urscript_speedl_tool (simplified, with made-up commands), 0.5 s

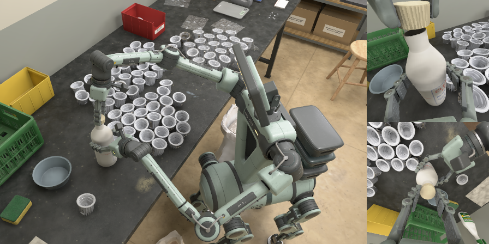R -276 877 837, -16 98 -7, -10 -8 -99, 37. L -284 1003 835, -70 42 58, 64 0 77, 81. Camera 1140, 3 73 68, 100 -4 0

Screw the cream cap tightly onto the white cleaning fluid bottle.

right: speedl(in_tool([-0.006, 0.004, 0.023, 0.00, 0.00, 0.00]), a=5)
right: rq_move(193)
left: speedl(in_tool([0.000, 0.000, 0.000, 0.00, 0.00, 0.00]), a=5)
left: rq_move(86)
